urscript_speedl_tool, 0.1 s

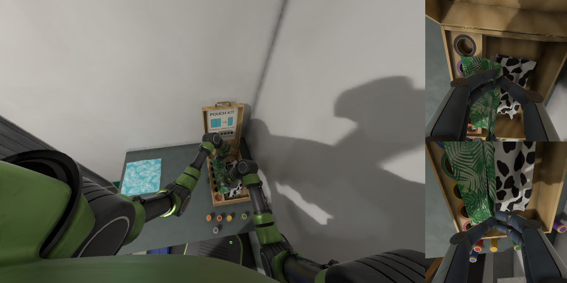R 95 847 281, 2 100 0, 99 -2 14, 0, tips 0 -8 145, 12 6 145, -12 6 145. L 64 854 470, 1 100 0, 99 -1 14, 0, tips 0 9 145, 12 -6 145, -12 -6 145. Base. Camera 976, 0 82 58, 100 0 0

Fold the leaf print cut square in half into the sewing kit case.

speedl(in_tool([-0.001, 0.072, 0.047, -0.11, 0.00, 0.01]), a=5) # right
rq_move(255) # right
set_thumb([0.000, 0.000, 0.000]) # right
set_index([0.000, 0.000, 0.000]) # right
set_middle([0.000, 0.000, 0.000]) # right
speedl(in_tool([0.001, 0.053, 0.046, 0.00, 0.00, 0.00]), a=5) # left
rq_move(255) # left
set_thumb([0.000, 0.000, 0.000]) # left
set_index([0.000, 0.000, 0.000]) # left
set_middle([0.000, 0.000, 0.000]) # left
set_base([0.000, 0.000, 0.00])
